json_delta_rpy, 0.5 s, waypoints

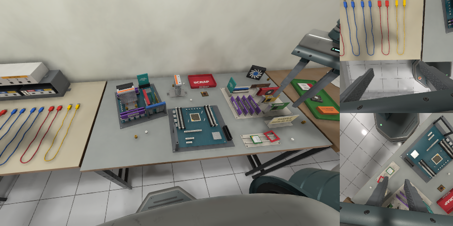R 327 -423 288, 0 1 -100, 87 50 0, 45. L 427 491 306, 0 0 -100, 3 -100 0, 128. Base. Head -12 52. Camera 126 -15 566, 61 -12 -79, -20 -98 0

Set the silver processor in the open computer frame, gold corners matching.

{"right": {"position": {"x": -13.0, "y": -45.0, "z": -199.2}, "rotation": {"roll": -0.5, "pitch": 0.0, "yaw": -28.4}}, "left": {"position": {"x": 0.2, "y": 0.1, "z": 0.0}}}
